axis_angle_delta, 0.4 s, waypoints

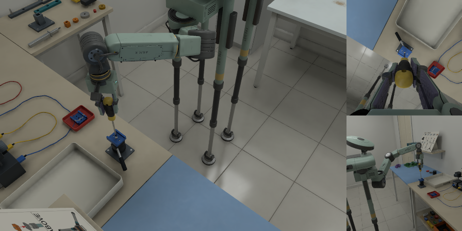R 747 103 267, 0 0 -100, 56 -83 0, 31. Base. Camera 1116 716 1025, -48 -43 -76, -65 76 -1

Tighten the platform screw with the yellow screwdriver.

position: -0.2 -0.2 0.0; rotation: 0.00 0.00 1.00 53.8; gripper: 2.2
base: 0.0 0.0 0.0
